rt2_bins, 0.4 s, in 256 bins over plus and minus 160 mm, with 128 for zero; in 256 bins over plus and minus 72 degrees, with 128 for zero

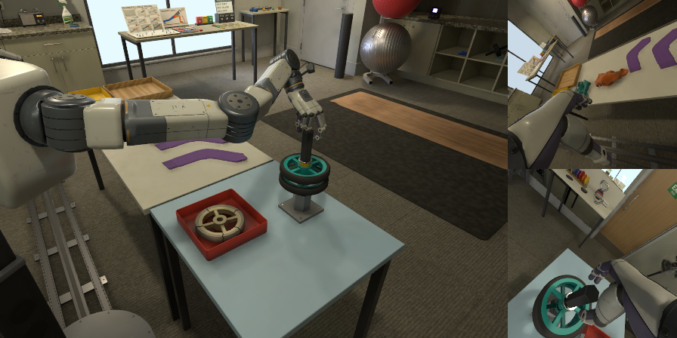R 591 -577 313, 0 0 -100, -44 -90 0, 58, tips 14 9 124, 24 82 125, 6 83 125, -10 41 61, -22 39 56. L 404 477 397, 0 0 -100, -100 0 0, 96, tips 15 12 123, 21 -106 124, 4 -106 125, -13 -107 122, -28 -104 102. Base. Camera -328 -791 765, 77 34 -54, 40 -92 0

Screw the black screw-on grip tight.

0 119 112 163 129 128 138 105 128 128 128 128 128 128 128 128 128 128 128 131 128 128 129 128 128 128 128 128 128 0 128 128 128 128 128 128 128 128 128 128 128 128 128 128 128 128 128 128
